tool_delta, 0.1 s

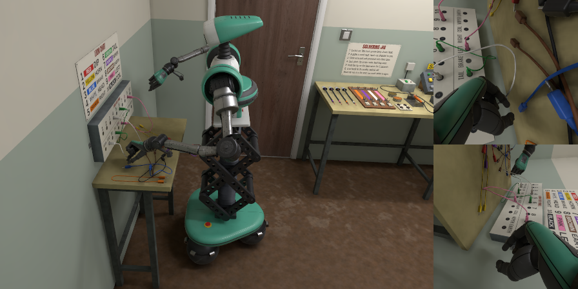R -385 788 1934, -75 66 2, -3 0 -100, 10, tips 15 29 124, 15 64 125, 7 44 74, -10 41 66, -22 39 59. L -398 924 1332, -69 66 -30, 40 0 -92, 3, tips 16 -34 123, 16 -61 124, 6 -44 73, -10 -40 65, -21 -40 59. Base. Camera 1768, 2 52 85, 100 -4 0

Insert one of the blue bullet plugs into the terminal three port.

R500500500500500500500t500500500i500500500m499500500r500500499l500500500 L502498509500500500507t499505501i499496501m500500501r500500501l500500501 B500500500
